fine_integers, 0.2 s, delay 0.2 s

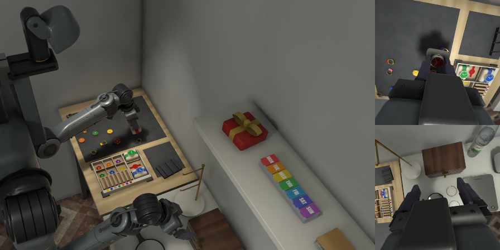R 441 -270 283, 59 0 -81, 0 -100 0, 94. L 526 345 100, 24 0 -97, -5 -100 -2, 33. Base. Camera 86 -762 1382, 38 57 -73, 88 -46 10
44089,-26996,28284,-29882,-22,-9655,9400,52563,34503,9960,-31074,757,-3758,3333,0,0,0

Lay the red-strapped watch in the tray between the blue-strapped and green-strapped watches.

44085,-26985,28286,-29877,-21,-9663,9400,49815,26461,9724,-28944,10113,-2769,2505,-1,24,2
